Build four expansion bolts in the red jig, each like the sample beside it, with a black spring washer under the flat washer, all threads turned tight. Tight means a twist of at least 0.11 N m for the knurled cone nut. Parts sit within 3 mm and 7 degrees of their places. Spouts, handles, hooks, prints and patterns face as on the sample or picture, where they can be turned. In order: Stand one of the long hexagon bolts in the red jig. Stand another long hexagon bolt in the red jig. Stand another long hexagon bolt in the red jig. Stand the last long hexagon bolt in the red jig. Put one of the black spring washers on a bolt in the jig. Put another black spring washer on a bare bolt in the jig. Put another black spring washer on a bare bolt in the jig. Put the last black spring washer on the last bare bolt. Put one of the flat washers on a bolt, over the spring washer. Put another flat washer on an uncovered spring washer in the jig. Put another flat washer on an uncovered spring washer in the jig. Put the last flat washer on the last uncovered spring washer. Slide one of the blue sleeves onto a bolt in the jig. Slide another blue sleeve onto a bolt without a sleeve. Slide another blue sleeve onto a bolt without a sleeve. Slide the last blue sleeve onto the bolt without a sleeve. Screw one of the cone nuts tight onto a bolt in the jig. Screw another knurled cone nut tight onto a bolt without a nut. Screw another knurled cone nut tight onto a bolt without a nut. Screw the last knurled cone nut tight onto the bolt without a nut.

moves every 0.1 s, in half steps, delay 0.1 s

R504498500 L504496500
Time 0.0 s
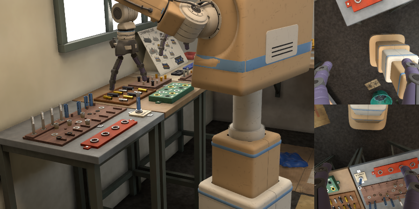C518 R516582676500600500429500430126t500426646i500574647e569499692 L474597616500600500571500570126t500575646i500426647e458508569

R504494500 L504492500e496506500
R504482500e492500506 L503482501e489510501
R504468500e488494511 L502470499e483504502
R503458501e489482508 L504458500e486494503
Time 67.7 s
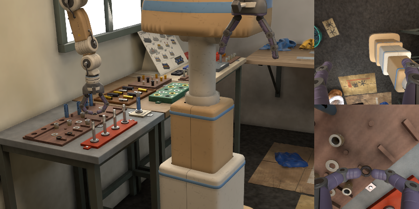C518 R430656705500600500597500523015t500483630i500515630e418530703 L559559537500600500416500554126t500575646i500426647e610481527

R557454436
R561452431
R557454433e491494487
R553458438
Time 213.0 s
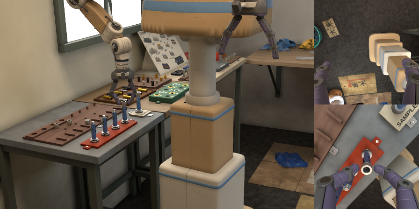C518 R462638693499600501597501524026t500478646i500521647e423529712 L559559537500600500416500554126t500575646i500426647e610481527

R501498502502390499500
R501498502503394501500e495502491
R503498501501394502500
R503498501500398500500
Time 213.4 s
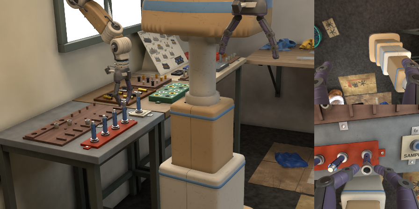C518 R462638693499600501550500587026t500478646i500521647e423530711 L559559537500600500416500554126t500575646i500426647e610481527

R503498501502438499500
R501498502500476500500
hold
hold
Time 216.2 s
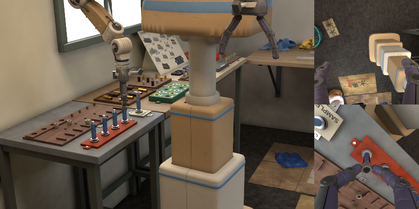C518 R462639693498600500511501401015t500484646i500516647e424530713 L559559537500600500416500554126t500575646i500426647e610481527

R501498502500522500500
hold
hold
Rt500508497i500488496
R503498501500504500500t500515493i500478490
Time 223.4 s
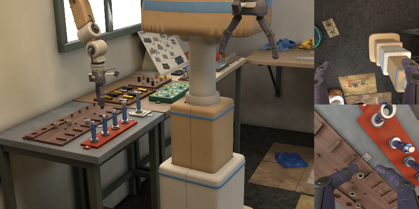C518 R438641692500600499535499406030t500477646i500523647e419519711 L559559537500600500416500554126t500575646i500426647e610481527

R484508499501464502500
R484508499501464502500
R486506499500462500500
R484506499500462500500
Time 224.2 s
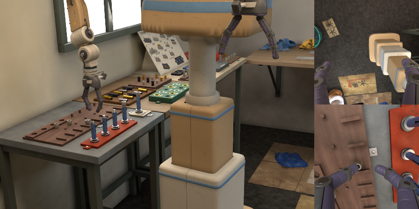C518 R430645691501600500580499439030t500477646i500523647e419522710 L559559537500600500416500554126t500575646i500426647e610481527

R486506499501462502500
R486506499500464500500
R484506499500464500500
R484508499500462500500
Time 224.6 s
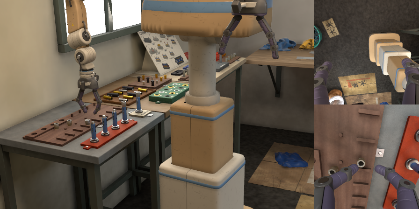C518 R426647691500600500593500464030t500477646i500523647e419523709 L559559537500600500416500554126t500575646i500426647e610481527

R487512500501468502500
R491516500501476502500e499516489
R496514500500486500500
hold
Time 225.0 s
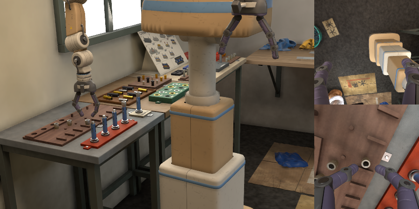C518 R423650691500600500599500486030t500477646i500523647e419526708 L559559537500600500416500554126t500575646i500426647e610481527

hold
hold
R503510501
R502522499
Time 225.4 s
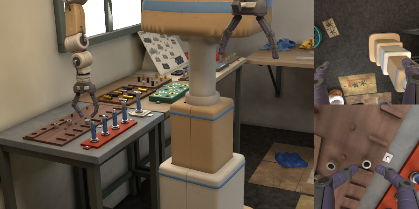C518 R423651691500600500599500487030t500477646i500523647e419527707 L559559537500600500416500554126t500575646i500426647e610481527

R502526499
R502522499
R503510501
hold
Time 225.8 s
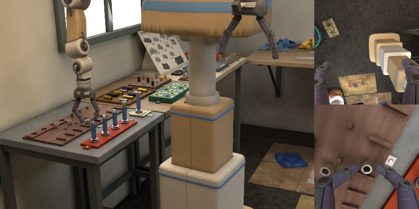C518 R423657691500600500599500486030t500477646i500523647e420532706 L559559537500600500416500554126t500575646i500426647e610481527

hold
Rt500504501i500495500
hold
Rt500504500i500495500
Rt500506500i500495500
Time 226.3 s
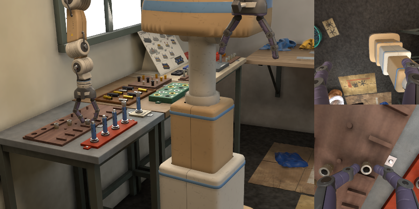C518 R423657691500600500599500486023t500480646i500519647e420532706 L559559537500600500416500554126t500575646i500426647e610481527

Rt500506500i500495500
Rt500505500i500495500
R503498501t500502498i500495498
Rt500506497i500489496
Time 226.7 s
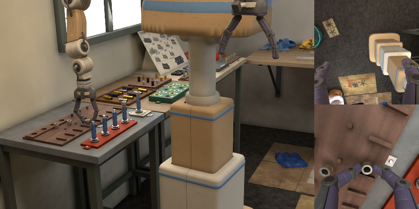C518 R423657691500600500599500486016t500484647i500517647e420532706 L559559537500600500416500554126t500575646i500426647e610481527

Rt500510495i500484493
Rt500511495
Rt500512496i500484494
R503490501t500511496
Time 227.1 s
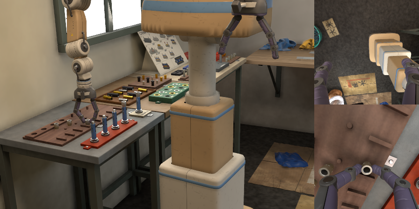C518 R423657691500600500599500486014t500484645i500515646e420532706 L559559537500600500416500554126t500575646i500426647e610481527

R503480501500496500500
R510468497500488500500i500484493
R519462492500478500500
R527464488500470500500
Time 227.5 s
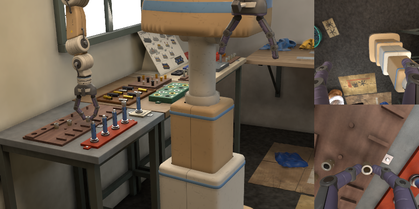C518 R424652690500600500600500493014t500485646i500516646e419529707 L559559537500600500416500554126t500575646i500426647e610481527

R535468486500464500500
R540470486500464500500
R541470483500464500500
R541470483500462500500
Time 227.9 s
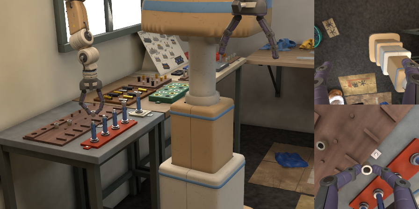C518 R431646687500600500598500519014t500484646i500515646e418524708 L559559537500600500416500554126t500575646i500426647e610481527

R539472484500464500500
R539472484500464500500
R539472484500464500500
R541470483500464500500
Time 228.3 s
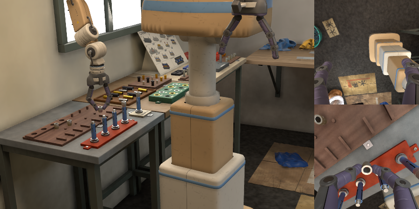C518 R440640683500600501589500546014t500484646i500515646e418523708 L559559537500600500416500554126t500575646i500426647e610481527

R541472483500464500500
R539472484500464500500
R541472483499464498500
R537476485499470498500
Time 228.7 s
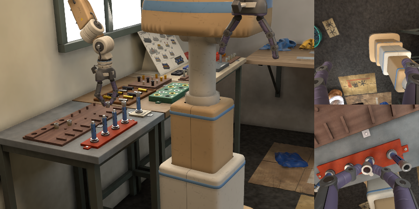C518 R448634679500600501573500568014t500484646i500515646e418522708 L559559537500600500416500554126t500575646i500426647e610481527

R534484487500478500500
R522496491498488501500
R510506497
R505506502500500500500
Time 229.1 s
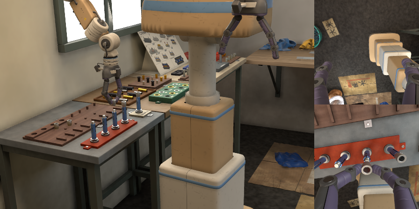C518 R453632677500600500562500578014t500484646i500515646e418525707 L559559537500600500416500554126t500575646i500426647e610481527

hold
hold
R501506502502500499500
R501512502504500498500
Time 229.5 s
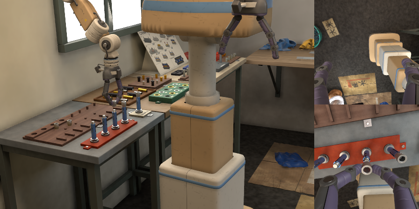C518 R454633677500600500562500578014t500484646i500515646e418526707 L559559537500600500416500554126t500575646i500426647e610481527

R501512502
R501506502
R501504502
R503506501
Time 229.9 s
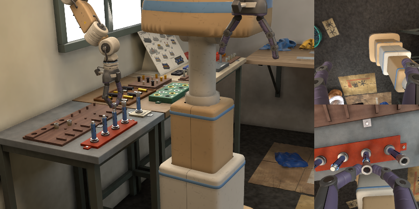C518 R454636677501600502562498578014t500484646i500515646e419528706 L559559537500600500416500554126t500575646i500426647e610481527

R503506501
R503504501
hold
hold
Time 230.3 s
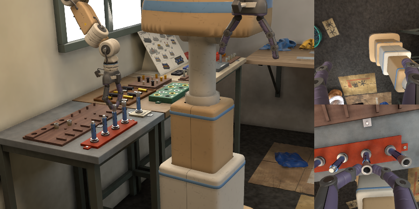C518 R454637677501600502563498578014t500484646i500515646e419529706 L559559537500600500416500554126t500575646i500426647e610481527

R501498502501542502500
R501500502501586502500
R503500501499602503500
R502498504501602502500
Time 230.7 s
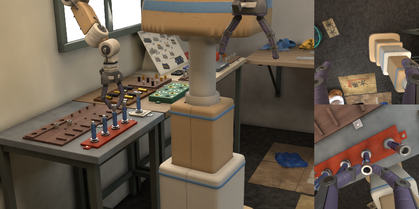C518 R454637677501600502588499547014t500485646i500515646e419529706 L559559537500600500416500554126t500575646i500426647e610481527

R501498502501602502500
R501500502501600502500
R503498501501600502500
R503498501501600502500e498500496
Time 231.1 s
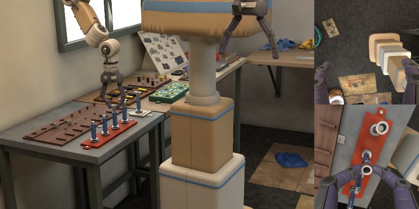C518 R454637677501600502596500472014t500484646i500515646e420530707 L559559537500600500416500554126t500575646i500426647e610481527

R501500502499602503500
R501498502499600503500
R502498504501602502500
R501500502501600502500
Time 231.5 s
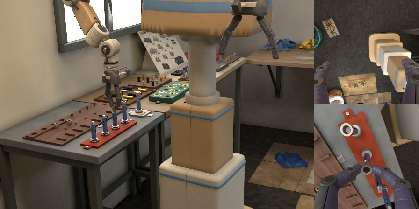C518 R454637677500600502550501413014t500484646i500515646e420530707 L559559537500600500416500554126t500575646i500426647e610481527

R501498502501600502500
R503498501501600502500
R503498501499600503500
R501498502499602503500
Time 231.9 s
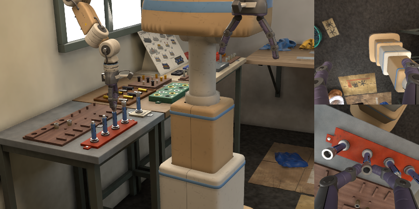C518 R454637677500600502477502403014t500484646i500515646e421530708 L559559537500600500416500554126t500575646i500426647e610481527

R502498504500604500500
R503498501500600500500
R503498501501600502500
R503498501501600502500
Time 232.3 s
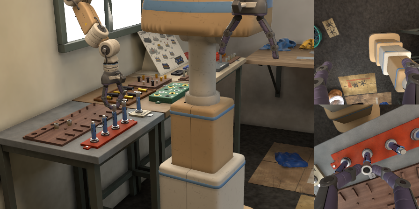C518 R454637677501600502416502446014t500484646i500515646e421530709 L559559537500600500416500554126t500575646i500426647e610481527

R501498502501602502500e499502498
R501498502501594502500
R503498501499560503500
hold
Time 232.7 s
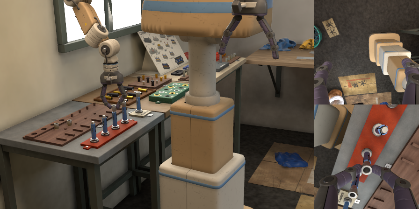C518 R454637677501600502401501514014t500484646i500515646e421530709 L559559537500600500416500554126t500575646i500426647e610481527

R501498502500504500500
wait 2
Rt500508497i500488496
Rt500503499i500496499
Rt500499500i500501500
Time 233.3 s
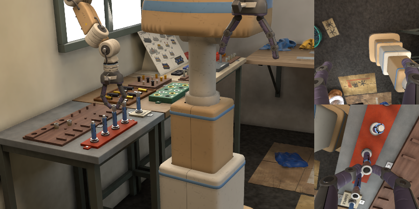C518 R454637677501600501402500518016t500484646i500516646e421530709 L559559537500600500416500554126t500575646i500426647e610481527

Rt500497500i500503500
Rt500496500i500504500
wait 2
Rt500499500
R503498501500492500500
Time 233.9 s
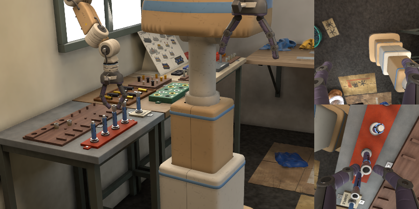C518 R453637677501600501402500518024t500480646i500520647e421530709 L559559537500600500416500554126t500575646i500426647e610481527

R503498501500456500500i500501500
R503498501499418498500
R503498501499400498500
R501498502499396498500
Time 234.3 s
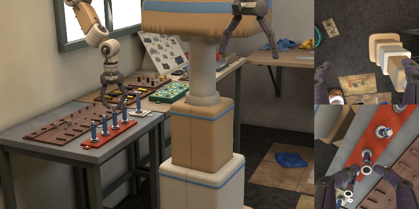C518 R454637677501600501401501486025t500479646i500521647e421530709 L559559537500600500416500554126t500575646i500426647e610481527

R501498502499396498500
R501498502499396498500
R503498501499396498500
R504498503500398500500
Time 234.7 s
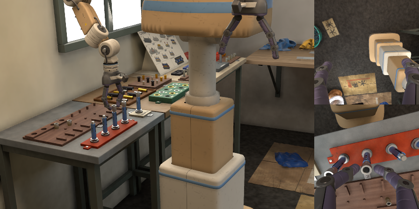C518 R453638677501600501441502420025t500479646i500521647e421530708 L559559537500600500416500554126t500575646i500426647e610481527

R504496503500396500500
R503496501499394498500
R501498502499396498500
R501498502499398498500e494496492
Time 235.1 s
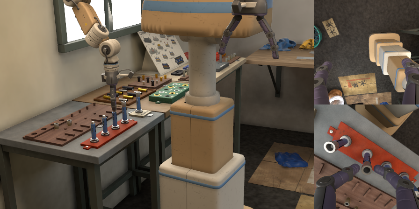C518 R454637677501600502515502401025t500479646i500521647e421530708 L559559537500600500416500554126t500575646i500426647e610481527

R501498502499394498500
R501498502499394498500
R503498501499398498500
R503498501500398500500
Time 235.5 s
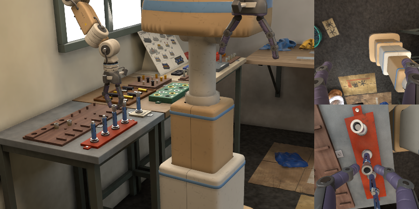C518 R454637677501600501581500441025t500479646i500521647e420529707 L559559537500600500416500554126t500575646i500426647e610481527

R503498501500396500500
R503498501499394498500
R501496502499394498500
R501496502499394498500
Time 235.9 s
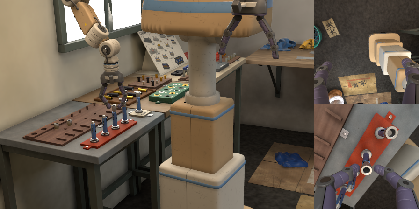C518 R454637677501600502599499514025t500479646i500521647e419530706 L559559537500600500416500554126t500575646i500426647e610481527

R503498501499396498500
R503498501499396498500
R503498501499396498500
R503498501499396498500
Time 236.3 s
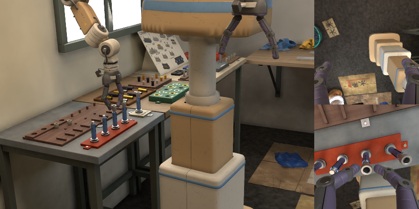C518 R454637677501600502559498581025t500479646i500521647e419529706 L559559537500600500416500554126t500575646i500426647e610481527

R502498504499396498500
R501498502497398499500
R501498502497396499500
R503496501500396500500
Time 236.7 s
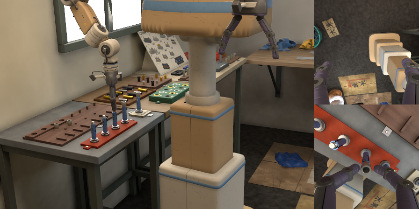C518 R454637677501600501485499599025t500479646i500521647e419529706 L559559537500600500416500554126t500575646i500426647e610481527

R503496501500394500500
R503498501499404498500e495500491
R501498502499440498500
R501498502500480500500
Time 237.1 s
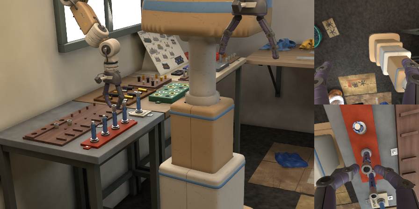C518 R454637677501600502420500560025t500479646i500521647e418529705 L559559537500600500416500554126t500575646i500426647e610481527

hold
hold
Rt500505500i500495500
hold
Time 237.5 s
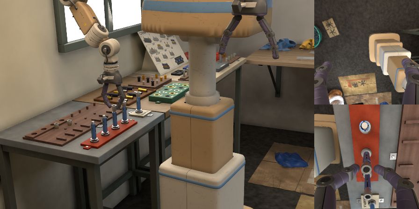C518 R454637677501600502415500553025t500479646i500521647e418529704 L559559537500600500416500554126t500575646i500426647e610481527

Rt500505500i500495500
Ri500495500
Rt500503499i500496499
Rt500506498i500491497
R501498502500506500500
